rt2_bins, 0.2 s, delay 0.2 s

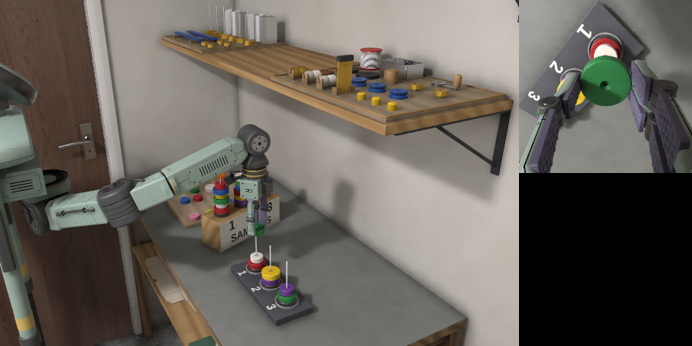R 722 -345 166, 0 0 -100, 74 68 0, 48. Base. Camera 206 -1404 822, 41 82 -39, 89 -45 -2

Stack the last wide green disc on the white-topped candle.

0 128 128 106 128 128 128 172 128 128 128
